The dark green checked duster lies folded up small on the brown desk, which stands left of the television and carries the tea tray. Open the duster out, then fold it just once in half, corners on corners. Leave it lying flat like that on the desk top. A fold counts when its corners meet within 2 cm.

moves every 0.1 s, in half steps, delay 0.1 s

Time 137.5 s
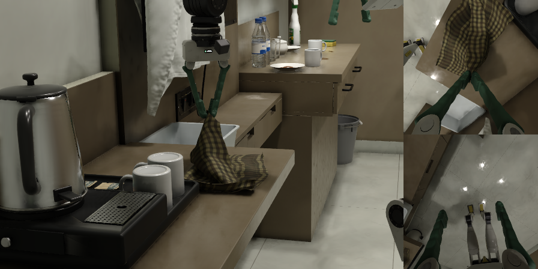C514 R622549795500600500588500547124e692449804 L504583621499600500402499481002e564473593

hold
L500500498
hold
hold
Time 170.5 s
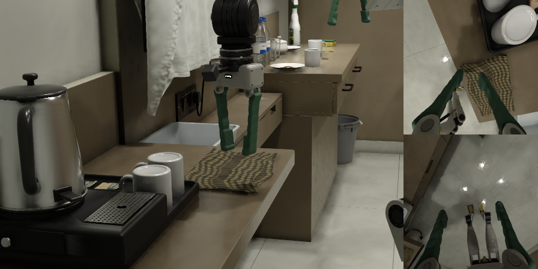C514 R621549795500600500588500547124e692449804 L520588570500600500428500570040e574463592

L552466505500500500538e548468500
L538476504e520456520
L536478503500500498532e487434550
L544472505e465422573
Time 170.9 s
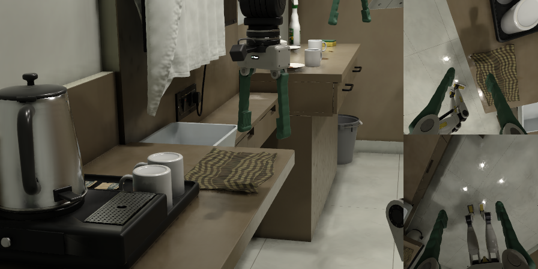C514 R621549795500600500588500547124e692449804 L532581571500600499428500570085e585453594

L552466507e461426581
L554464508502500500522e464438577
L560462507e463448579
L571454506e463454581
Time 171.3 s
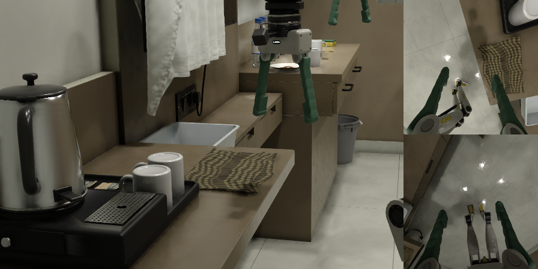C514 R621549795500600500588500547124e692449804 L543574573500600499428501570116e577437610

L558460507e471468563
L528478505e487486528
Le497498503
hold
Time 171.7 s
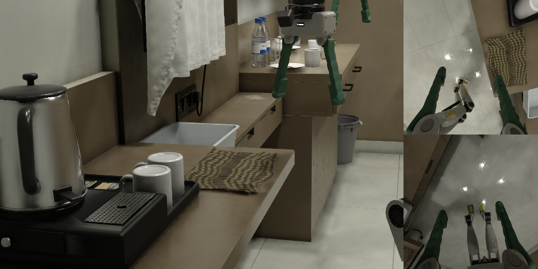C514 R621549795500600500588500547124e692449804 L553567574500600500428500570124e571430623

hold
hold
hold
hold
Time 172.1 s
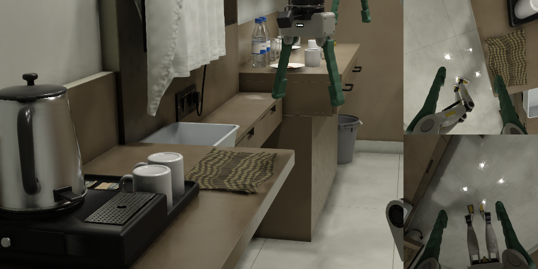C514 R621549795500600500588500547124e692449804 L552567574500600500428500570124e571430623

hold
hold
hold
hold
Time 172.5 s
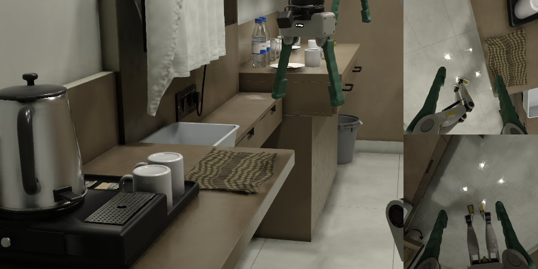C514 R621549795500600500588500547124e692449804 L552567574500600500428500570124e571430623

hold
hold
hold
hold
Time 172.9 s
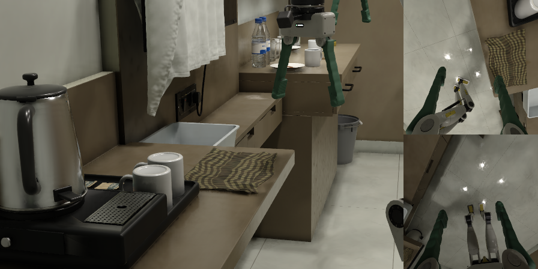C514 R621549795500600500588500547124e692449804 L552567574500600500428500570124e571430623

hold
hold
hold
hold
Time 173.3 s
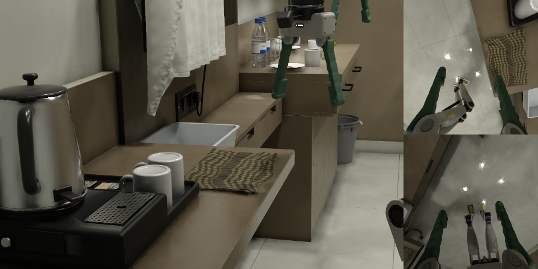C514 R621549795500600500588500547124e692449804 L552567574500600500428500570124e571430623

done
